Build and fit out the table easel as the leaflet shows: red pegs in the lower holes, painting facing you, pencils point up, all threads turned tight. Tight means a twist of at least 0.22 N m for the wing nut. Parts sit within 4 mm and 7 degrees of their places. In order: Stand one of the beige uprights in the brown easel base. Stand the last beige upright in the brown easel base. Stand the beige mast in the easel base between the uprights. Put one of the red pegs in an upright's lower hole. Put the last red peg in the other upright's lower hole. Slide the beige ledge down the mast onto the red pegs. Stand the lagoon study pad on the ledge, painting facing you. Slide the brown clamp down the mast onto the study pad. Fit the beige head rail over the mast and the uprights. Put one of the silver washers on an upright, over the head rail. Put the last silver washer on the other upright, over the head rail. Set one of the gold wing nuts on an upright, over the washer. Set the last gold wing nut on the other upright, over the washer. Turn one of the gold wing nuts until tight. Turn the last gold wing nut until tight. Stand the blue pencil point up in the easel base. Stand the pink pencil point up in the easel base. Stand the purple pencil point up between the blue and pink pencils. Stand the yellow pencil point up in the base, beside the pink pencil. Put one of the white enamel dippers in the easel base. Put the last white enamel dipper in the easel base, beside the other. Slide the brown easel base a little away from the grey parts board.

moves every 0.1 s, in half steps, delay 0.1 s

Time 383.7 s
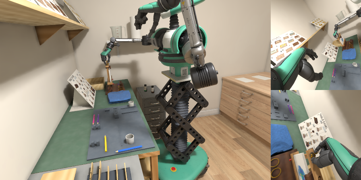C520 R427560626492599511429502429007t515531624i515562626m507544574r490540566l479539560e529516651 L511495440463587534563550441056t515489624i523417626m506418626r490460566l479461559e567544406

R500506500492530499500
R499504498495534496500
R500502500495534496500
R500502500493534498500
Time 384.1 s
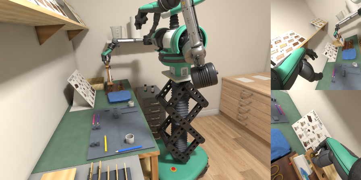C520 R427560626493599508418499443006t515531624i515562625m507544574r490540566l479539560e531515651 L511495440463587534563550441056t515489624i523417626m506418626r490460566l479461559e567544406

R498502501493534498500
R498502501493534498500
R498502501492534496500t505503500
R500502500492534496500
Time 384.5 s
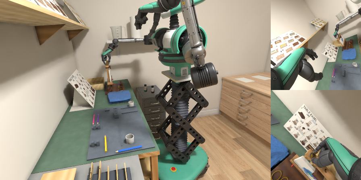C520 R427560627496600504406498466007t514531624i515562625m507544574r490540566l479539560e533515652 L511495440463587534563550441056t515489624i523417626m506418626r490460566l479461559e567544406

R501502502493534498500
R501504502494534499500t506504499
R500504503492536499500
R500504503492536499500t507504499
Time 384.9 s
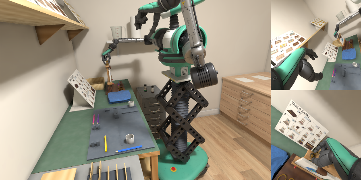C520 R427560627498600499401498488007t514531625i516562625m507544574r490540566l479539560e534515652 L511495440463587534563550441056t515489624i523417626m506418626r490460566l479461559e567544406

R500502503492534499500i499498500
R501502502494534499500
R501504502494536499500t508505499
R502504503493536500500
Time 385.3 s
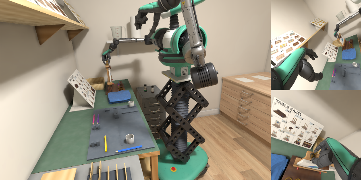C520 R427560627498600495400498508007t513531625i515562626m507544574r490540566l479539560e534515652 L511495440463587534563550441056t515489624i523417626m506418626r490460566l479461559e567544406

R502504503493534500500t509505499
R501504504496528501500
R500504503497520500500
R501504502497512500500t510506498i499498499
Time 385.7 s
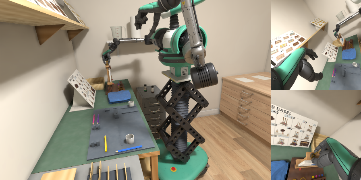C520 R427560627495599491405498531007t513531625i515562626m507544574r490540566l479539560e534515652 L511495440463587534563550441056t515489624i523417626m506418626r490460566l479461559e567544406

hold
Rt511507498
hold
Rt512507499
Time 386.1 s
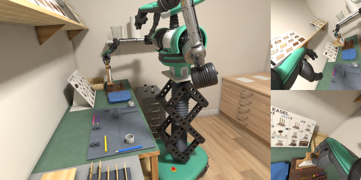C520 R427560627494599490406498534007t513531624i515562625m507544574r490540566l479539560e534515652 L511495440463587534563550441056t515489624i523417626m506418626r490460566l479461559e567544406

R501502502503488498500t512504499i499500499
R498502501509462496500i498501499
R497500500513442488500t512503499
R496496498513436478500
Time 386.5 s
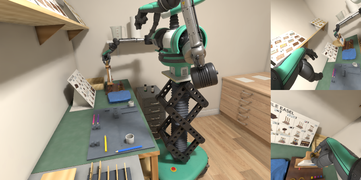C520 R427560627498600494402499517007t517532624i515563625m507544574r490540566l479539560e534515652 L511495440463587534563550441056t515489624i523417626m506418626r490460566l479461559e567544406

R496486495512444476500t507502499i498501500
R496474495509458486500t504501499
R499470496506474495500t501500500
R502478499503486500500t494501500i500499500
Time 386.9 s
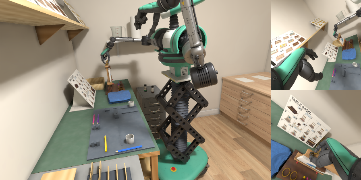C520 R427557627511599504402512481006t525533623i515564625m507544574r490540566l479539560e526516650 L511495440463587534563550441056t515489624i523417626m506418626r490460566l479461559e567544406

R503480500501492502500t492505499i501494499m500500498r500501498l500500498
R501472502501496502500t492497501i500500501m500499500r499500500l500499500
R498470501
R499482498500498500500r500500501l500500501
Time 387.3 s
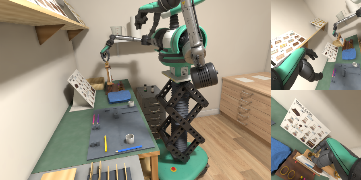C520 R427551627510599505403511478007t516531624i515563626m507543574r490540565l479539559e526516649 L511495440463587534563550441056t515489624i523417626m506418626r490460566l479461559e567544406

Ri500501500
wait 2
Li500499500m500501499
Lt500505501i499493501m499511496
Lt500513501i496485501m499530479
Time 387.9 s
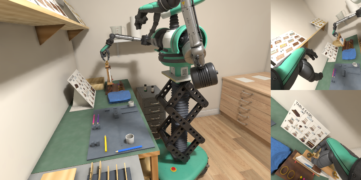C520 R427551627510599505403511477009t515530625i515564626m507543574r490540566l478539560e526516649 L511495440463587534563550441057t515490625i523415626m506421624r490460566l479461559e567544406

Lt500519499i494482499m500535461
Lt500517498i494486497m501524457
Li496493497m501509475
Lm501503491
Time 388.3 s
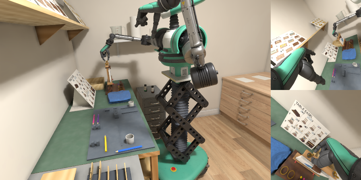C520 R427551627510599505403511477009t515530625i515564626m507543574r490540566l478539560e526516649 L511495440463587534563550441068t515509624i517396625m506456581r490460566l479461559e567544406

Li499498499m500500495
Lt500501500
hold
hold
hold
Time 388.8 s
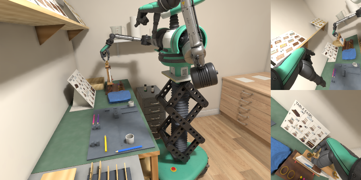C520 R427551627510599505403511477009t515530625i515564626m507543574r490540566l478539560e526516649 L511495440463587534563550441070t515512623i515397625m506456574r490460566l479461559e567544406

R502488489498492501500
R503476478497484502500
R507458460492472503500
R511446444491462504500
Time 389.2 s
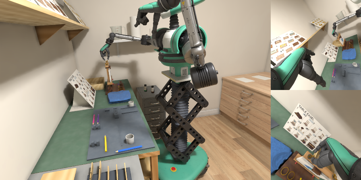C520 R427548624509600504405510470009t515530625i515564626m507543574r490540566l478539560e526516649 L511495440463587534563550441070t515512623i515397625m506456574r490460566l479461559e567544406

R515432424486450508500
R521426407481442512500
R525426396478440514500
R529430391476440515500
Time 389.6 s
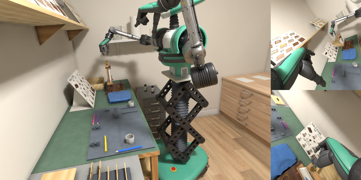C520 R431533605502600494425497434009t515530625i515564626m507543574r490540566l478539560e522515648 L511495440463587534563550441070t515512623i515397625m506456574r490460566l479461559e567544406

R532440389472440516500e477498490
R535448389468442514500e480500490
R538458387464446512500
R541466385460448507500
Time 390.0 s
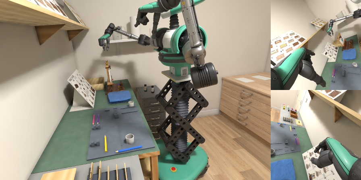C520 R437523585498597477453478414009t515530625i515564626m507543574r490540566l478539560e519515646 L511495440463587534563550441070t515512623i515397625m506456574r490460566l479461559e567544406

R547478385454450502500
R549488389448454497500
R552500399442458489500
R551508415438464481500
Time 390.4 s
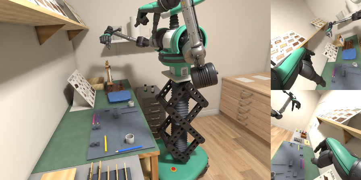C520 R448518561509585449483450415009t515529625i515564626m507543574r490540566l478539560e514519643 L511495440463587534563550441070t515512623i515397625m506456574r490460566l479461559e567544406

R547514443438470474500e496560488
R542520469440478473500e505580486
R533526508449490478500e528590494
R529530538462502486500e551588502
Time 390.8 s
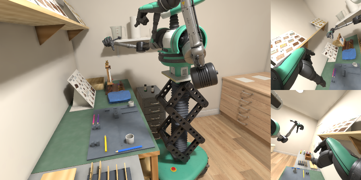C520 R458520550533555423487422439009t515529625i515564626m507543574r490540566l478539560e512530640 L511495440463587534563550441070t515512623i515397625m506456574r490460566l479461559e567544406

R529532558471508494500e566580505
R530538567482512499500e577560513
R535544571495518506500e589542519
R539544573507524512500e597540513
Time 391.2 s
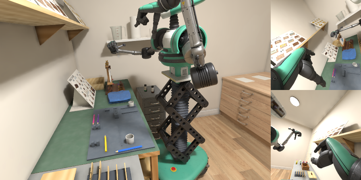C520 R463526561528539413481413455009t515529625i515564626m507543574r490540566l478539560e525546642 L511495440463587534563550441070t515512623i515397625m506456574r490460566l479461559e567544406

R547550577518528514500e606558496
R557558583529532516500e615570477
R566564588538534514500e621554475
R571562589547534513500
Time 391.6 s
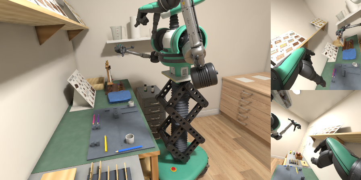C520 R474538579501556417480419445009t515529625i515564626m507543574r490540566l478539560e552559640 L511495440463587534563550441070t515512623i515397625m506456574r490460566l479461559e567544406

R574558582549530509500
R572550576549526506500
R565540567544522502500
R557530557537518500500e570490480
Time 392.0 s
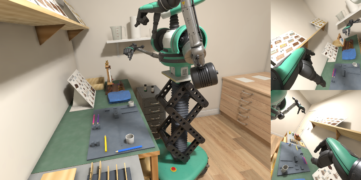C520 R487549596483578440471438427009t515529625i515564626m507543574r490540566l478539560e574561636 L511495440463587534563550441070t515512623i515397625m506456574r490460566l479461559e567544406

R544522542528512497500
R533516530520508497500
R519510518513506498500
R509504508
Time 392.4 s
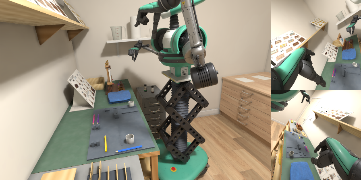C520 R494552603480586453465449421009t515529625i515564626m507543574r490540566l478539560e581560633 L511495440463587534563550441070t515512623i515397625m506456574r490460566l479461559e567544406

hold
hold
R500500500 L500502500
R500510500e484530489 L500510500e494512502
R500524500e470562477 L497524500e488526501
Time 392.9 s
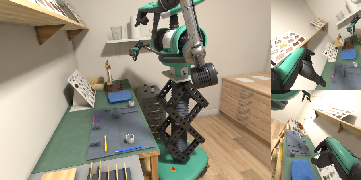C520 R494553604480587455464450421009t515529625i515564626m507543574r490540566l478539560e582559633 L511495440463587534563550441070t515512623i515397625m506456574r490460566l479461559e567544406

R497542500e463586470 L496540501e486544501
R497552500e466586471 L494552499e484554502
R497558500e471582472 L497558500e484562505
R500554500e476572475 L499556498500500497500e484558502
